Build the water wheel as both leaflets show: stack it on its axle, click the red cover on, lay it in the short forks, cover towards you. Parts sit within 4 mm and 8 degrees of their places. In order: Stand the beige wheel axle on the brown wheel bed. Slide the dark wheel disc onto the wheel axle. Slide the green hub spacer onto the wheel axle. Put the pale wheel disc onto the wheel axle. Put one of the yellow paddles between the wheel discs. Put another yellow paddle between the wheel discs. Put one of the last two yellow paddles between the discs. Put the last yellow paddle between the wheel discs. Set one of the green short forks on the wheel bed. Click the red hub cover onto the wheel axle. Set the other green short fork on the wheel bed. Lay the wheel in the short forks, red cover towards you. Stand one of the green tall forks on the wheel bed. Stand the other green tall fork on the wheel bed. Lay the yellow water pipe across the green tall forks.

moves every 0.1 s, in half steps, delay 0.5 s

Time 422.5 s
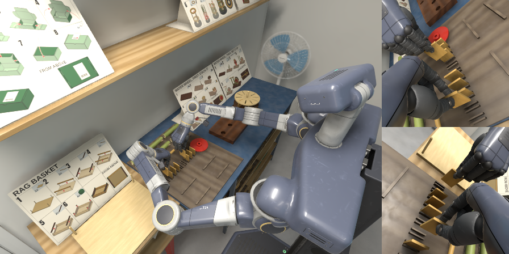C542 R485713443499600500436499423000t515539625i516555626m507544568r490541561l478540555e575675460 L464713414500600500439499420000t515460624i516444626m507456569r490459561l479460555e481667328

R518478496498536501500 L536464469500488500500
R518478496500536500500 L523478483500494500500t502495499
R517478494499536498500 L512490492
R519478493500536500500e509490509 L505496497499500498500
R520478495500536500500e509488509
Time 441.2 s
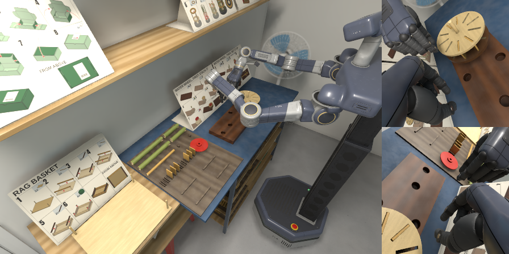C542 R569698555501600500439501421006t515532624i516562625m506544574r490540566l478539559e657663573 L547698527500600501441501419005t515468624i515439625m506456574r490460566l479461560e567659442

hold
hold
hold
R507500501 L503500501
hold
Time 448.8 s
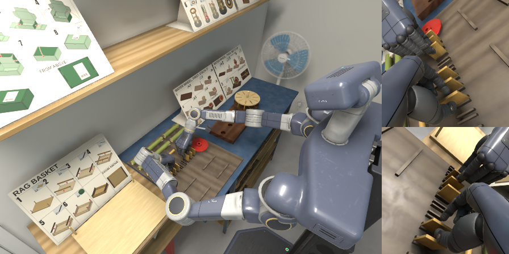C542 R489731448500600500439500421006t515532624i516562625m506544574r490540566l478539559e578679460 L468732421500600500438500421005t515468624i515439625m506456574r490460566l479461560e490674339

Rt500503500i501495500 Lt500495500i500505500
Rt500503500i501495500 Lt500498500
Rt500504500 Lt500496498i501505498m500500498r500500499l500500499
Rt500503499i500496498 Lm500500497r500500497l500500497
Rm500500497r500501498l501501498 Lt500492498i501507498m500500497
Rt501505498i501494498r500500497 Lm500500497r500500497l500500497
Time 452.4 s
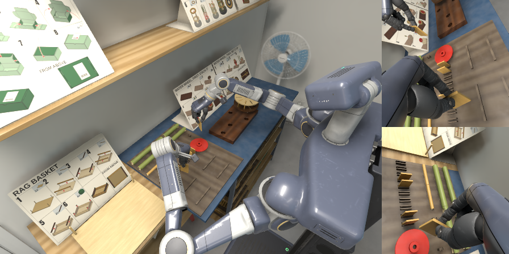C542 R508686466500600500403499474000t515537624i517554626m506544569r490541561l479540556e604666479 L489688398500600500461500408000t515461625i516445626m507456568r490459561l478460555e489660303

B501474500
B501467500
B501460500
B501454500
B501449500
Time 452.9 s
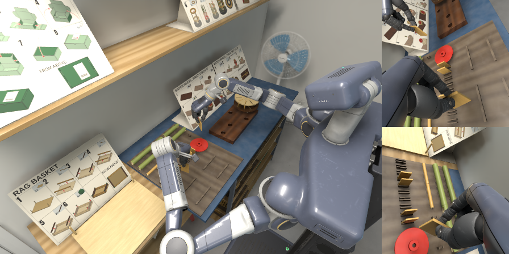C542 R509686467500600501403500475000t515538624i517554626m506544569r490541561l479540556e605665480 L490688399500600500461500408000t515461625i516445626m507456568r490459561l478460555e490660305

B501445499
B501441499
B501437500
B501434500
B501432500
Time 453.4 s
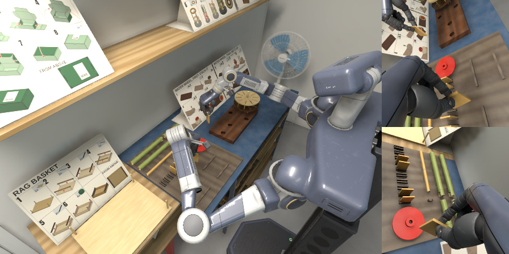C542 R521686483500600500403500475000t515538624i517554626m506544569r490541561l479540556e617665496 L502688416500600500461500408000t515461625i516445626m507456568r490459561l478460555e502660321

B501431500
B501431500
B501433499
B501435499
B501437500
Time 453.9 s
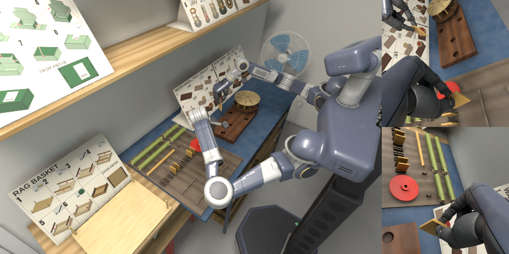C542 R542686510500600500403500475000t515538624i517554626m506544569r490541561l479540556e638665523 L523688443500600500461500408000t515461625i516445626m507456568r490459561l478460555e522660348

B501440500
B501444500
B501449500
B501454500
L500500496 B501460499
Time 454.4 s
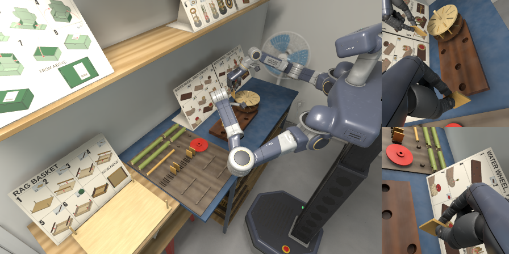C542 R565686541500600500403500475000t515538624i517554626m506544569r490541561l479540556e661665554 L546688474500600500461500408000t515461625i516445626m507456568r490459561l478460555e545660379

R499498494 B501467500
B501474500
B500481500
B500489500
hold
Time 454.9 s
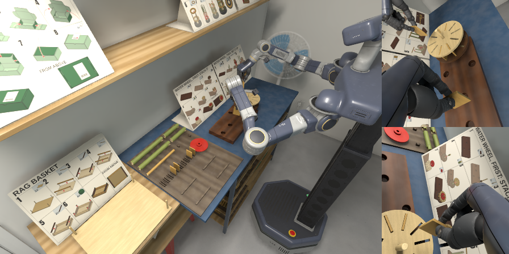C542 R584687566500600500403500475000t515537624i517554626m506544569r490541561l479540556e679665578 L565688498500600499461499408000t515461625i516445626m507456568r490459561l478460555e563660403

hold
hold
hold
hold
R505502502
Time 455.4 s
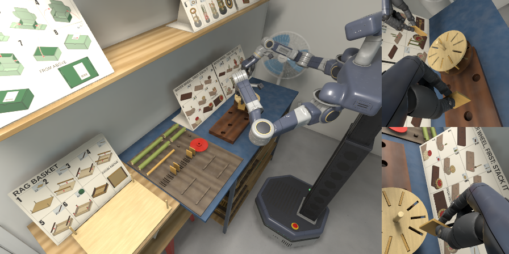C542 R592687576500600500403500475000t515538624i517554626m506544569r490541561l479540556e687665588 L573688509500600499461499408000t515461625i516445626m507456568r490459561l478460555e571660413

R502512499499502503500
R500526496
R500548496498504505500
R499564498497506508500
R502556499499506507500
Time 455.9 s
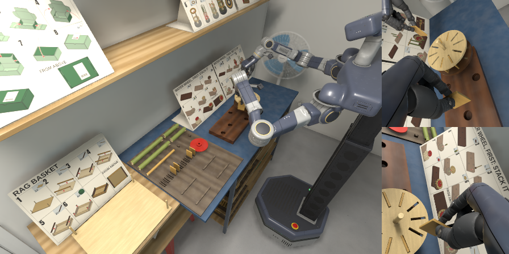C542 R591686576500600500403500475000t515538624i517554626m506544569r490541561l479540556e687665588 L572688508500600500461500408000t515461625i516445626m507456568r490459561l478460555e571660413

R502536499500504504500
R501516497
R501504497
hold
hold
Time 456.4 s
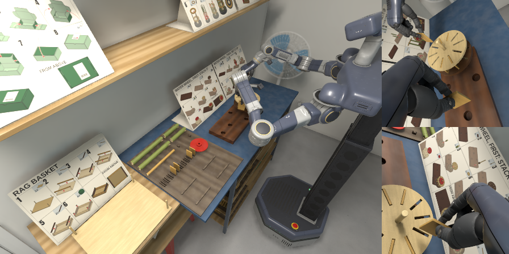C542 R591697575496600499403496478000t515538624i517554626m506544569r490541561l479540556e690674587 L572688508500600500461500408000t515461625i516445626m507456568r490459561l478460555e571660413

R502504499501500502500e503498501
R502510499
R504510498
R504508498
R502504499
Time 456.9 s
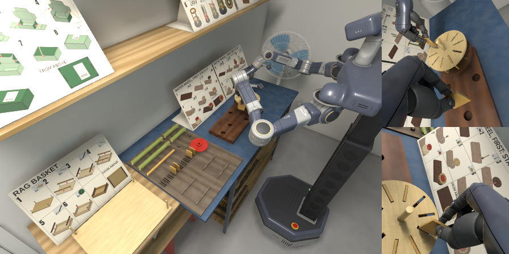C542 R590702575494600499402494480000t515538624i517554626m506544569r490541561l479540556e692677586 L572688508500600500461500408000t515461625i516445626m507456568r490459561l478460555e571660413

hold
hold
hold
hold
R501508497
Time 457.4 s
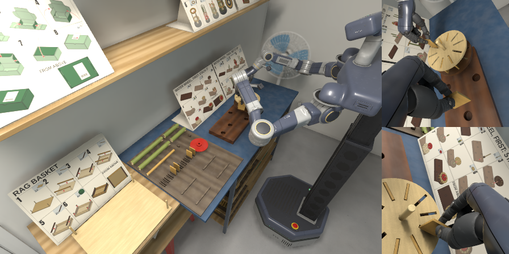C542 R590704575494600499402493480000t515538624i517554626m506544569r490541561l479540556e693678585 L572688508500600500461500408000t515461625i516445626m507456568r490459561l478460555e571660413

R501518497
R501528497
R501532497
R503528496t502505499r500501499l500501499
R504520498
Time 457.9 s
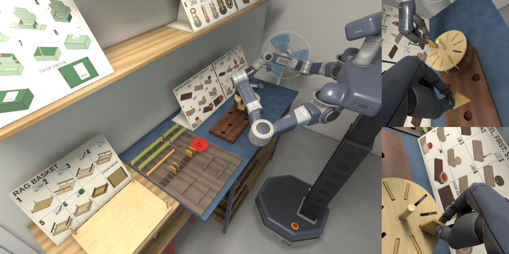C542 R590705575494600499402494480000t515538624i517554626m506544569r490541561l479540556e693678585 L572688508500600500461500408000t515461625i516445626m507456568r490459561l478460555e571660413

R502510499
hold
hold
hold
Rt500503499i500498499
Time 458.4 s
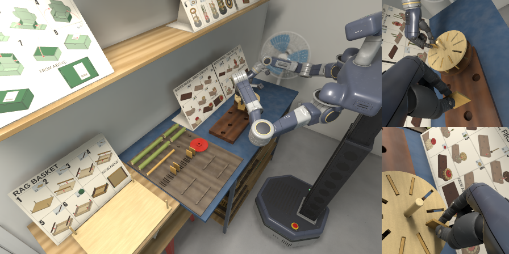C542 R590712575494600499402494480000t515537624i517554626m506544569r490541561l478540555e693682583 L572688508500600500461500408000t515461625i516445626m507456568r490459561l478460555e571660413

Rt500499500i500499500
R502492499t500498500i500501500 L506498504500498500500
R502482499t500497500i500503500 L513500514500496500500
R504462498t501497500i500504500e494476512 L526500532500494500500
R504438500t500496500i499506500m500500501r500500501l500500501 L542500555502488499500
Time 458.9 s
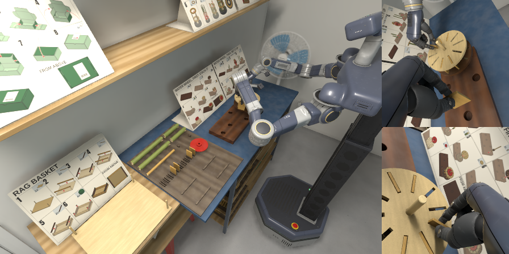C542 R590713575494600499402493480000t516537624i517554626m506544569r490541560l478541555e694683583 L572688508500600500461500408000t515461625i516445626m507456568r490459561l478460555e571660413

R522434509499496498500t500498500i499505500m500500502r500500502l500500502 L554502572503484501500e486486551
R553448519499488498500t499499500m500500502 L560502580503482501500e487484566
R578466529501482497500m500500502r500500502l500500502 L564500583504482498500e490484571
R590482535501478497500m500500502r500500502 L565500584504482498500e493476579
R593494538501476497500m500500502r500500502 L564502583503480501500
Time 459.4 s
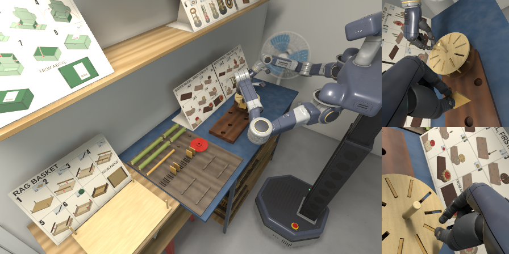C542 R590707575494600499402494480002t516534624i516557626m506544569r490541561l478541555e693681584 L576688514500600500464500407000t515461625i516445626m507456568r490459561l478460555e570660416

R593498538501476497500m500500502r500500502l501500501 L561502582503480501500
R592496536500476496500 L561502582504480498500
R592496536500476496500m500500501r500499501e547494497 L561504582504482498500e518484593
R587496534500478496500r500499501l500499501e546492498 L550520567504484500500e521492576
R581496530500480496500e537494498 L533548542503490501500e518516547
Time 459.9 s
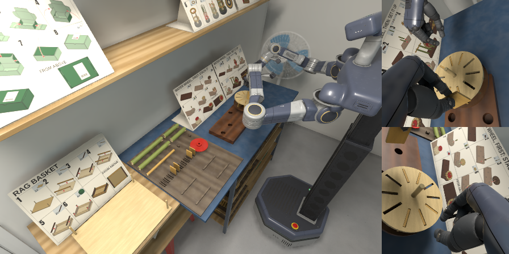C542 R608697582495600499406495466006t515532624i516561626m506544572r490541564l478540558e703676588 L592689537501600502481502402000t515461625i516445626m507456568r490459561l478460555e567654434

R564496523501484497500e525494497 L516558519502494499500e508530523
R540496514501490497500 L504546503
R520498504501494497500 L498526496
R508500498
hold
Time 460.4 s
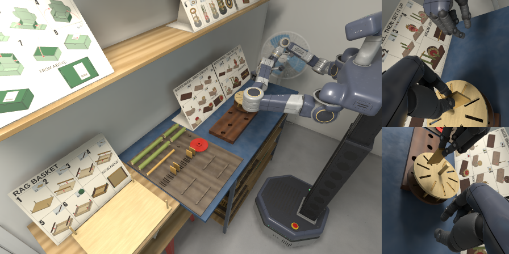C542 R633696593498600499416498446006t515532624i516561626m506544574r490540566l478540559e718677586 L607693559501600504498504400000t515461625i516445626m507456568r490459561l478460555e571650459

hold
hold
hold
L500500496
R497498495 L497500493
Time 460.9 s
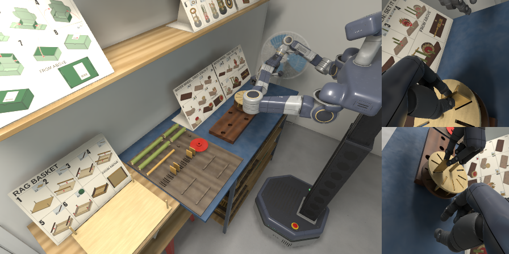C542 R641696596500600500420500440006t515532624i516561626m506544574r490540566l478539559e723677586 L608702560501600504499504400000t515461625i516445626m507456568r490459561l478460555e572655461

R496498495
hold
hold
L501504497
L502510499501500502500
L499510498
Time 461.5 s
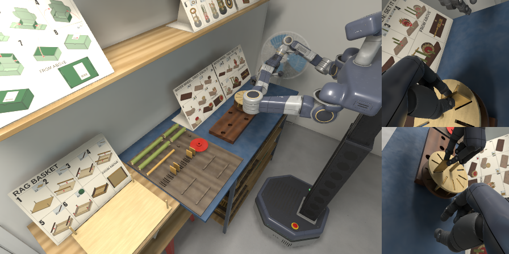C542 R641696596500600500420500440006t515532624i516561626m506544574r490540566l478539559e722677586 L608702560501600504499504400000t515461625i516445626m507456568r490459561l478460555e572656461

L499508498
hold
hold
hold
L500508496
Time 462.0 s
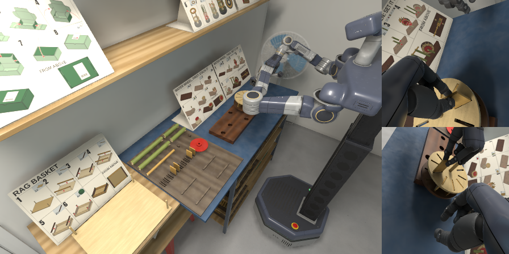C542 R640696596500600500420500440006t515532624i516561626m506544574r490540566l478539559e722676586 L608703560501600504499504400000t515461625i516445626m507456568r490459561l478460555e572656461

L500518496502500499500
L500528496
L501532497e502514499
L503528496
L503520496t502494498
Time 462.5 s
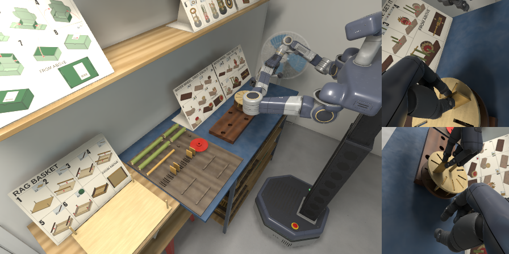C542 R640696596500600500420500440006t515532624i516561626m506544574r490540566l478539559e722676586 L608705560501600505499505400000t515461625i516445626m507456568r490459561l478460555e572657461

L501510497
hold
hold
Lt501495499i501505498
Lt500498500i500502500
